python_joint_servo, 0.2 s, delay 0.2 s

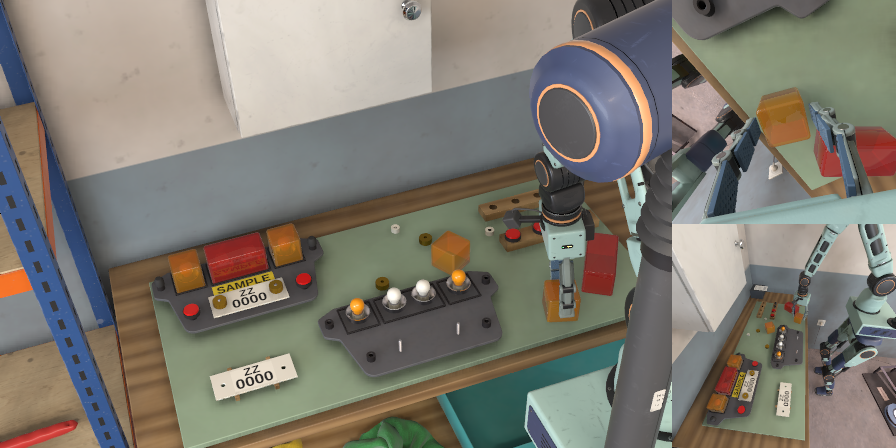R joints 2 34 -5 127 -6 20 107, 400 -67 63, -2 -9 -100, 95 -30 1, 71. Torso joints 427. Base. Camera -565 561 1187, 74 -18 -64, -30 -95 -8
arm.servo_j([0.027, 0.599, -0.095, 2.208, -0.106, 0.350, 1.872])
arm.gripper.move(0.071)
torso.move(0.427)
base.move(0.000, 0.000, 0.000)

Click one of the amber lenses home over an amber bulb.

arm.servo_j([0.028, 0.609, -0.096, 2.209, -0.106, 0.335, 1.872])
